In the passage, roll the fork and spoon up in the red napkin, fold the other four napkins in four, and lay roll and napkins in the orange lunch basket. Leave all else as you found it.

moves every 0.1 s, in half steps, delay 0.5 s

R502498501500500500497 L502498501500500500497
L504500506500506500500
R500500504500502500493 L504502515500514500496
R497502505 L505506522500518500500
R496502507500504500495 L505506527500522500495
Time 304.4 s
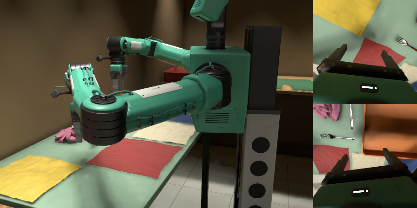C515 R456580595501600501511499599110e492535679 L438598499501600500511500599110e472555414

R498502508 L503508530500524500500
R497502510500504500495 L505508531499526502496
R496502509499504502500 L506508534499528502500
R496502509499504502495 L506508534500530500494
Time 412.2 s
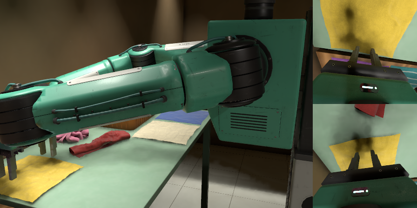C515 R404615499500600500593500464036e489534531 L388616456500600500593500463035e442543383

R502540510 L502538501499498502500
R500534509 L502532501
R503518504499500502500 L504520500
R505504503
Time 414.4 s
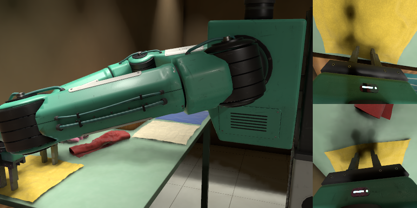C515 R404624501500600500593500464036e489541528 L388624457500600500593500464035e443547385

hold
L503506499500500500497
hold
L502504501
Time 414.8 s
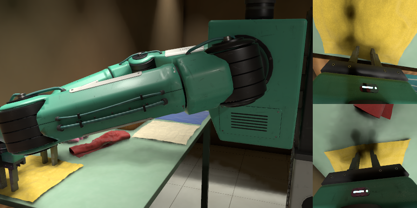C515 R404625501500600500593500464032e489541528 L388625457500600500593500464035e443548385

hold
R504506502499500502496 L502504501499500502496
R504504502
R504504502500500500497 L502504501500500500497
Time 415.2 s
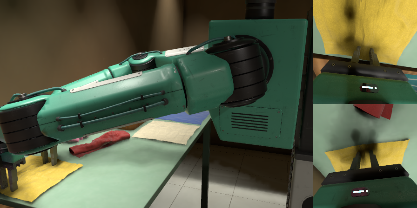C515 R404625501500600500593500464028e489542527 L388625457500600500593500464028e443548385

hold
hold
hold
R502504501500500500496 L503506499499500502496
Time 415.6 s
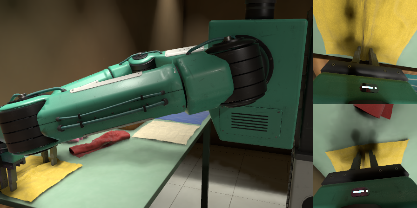C515 R404625501500600500593500464024e489542528 L388625457500600500593500464024e443548385

hold
L503504499
R504504502499500502500
hold
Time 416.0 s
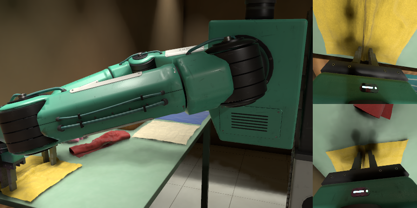C515 R404625501500600500593500464021e489542527 L388625457500600500593500464021e443548386

hold
hold
L503506499
hold
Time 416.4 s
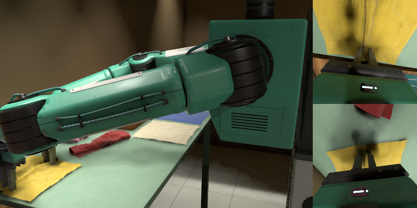C515 R404625501500600500593500463017e489542527 L388625457500600500593500464017e443548385

hold
hold
L503504499
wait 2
R504506500500500500496 L503506499500500500496
R504504500
R504504502500500500496 L502506501500500500496
L502504501
hold
R504506502
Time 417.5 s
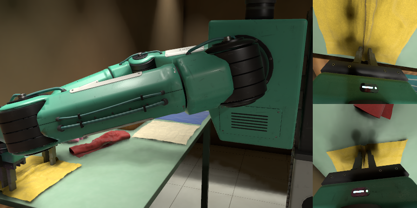C515 R404625501500600500593500463017e489542528 L388625457500600500593500464017e443548385

R504506502499500502497 L503506499500500500497
R504504502499500502505
hold
R504504502500500500500
R504504502500500500497 L503504499499502502497
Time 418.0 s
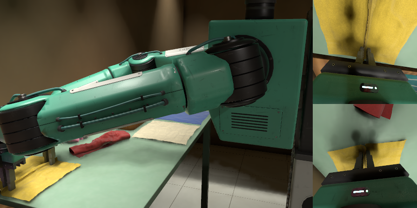C515 R404625501500600500593500463010e489542527 L388625457500600500593500464010e443548385

hold
hold
hold
L503506499
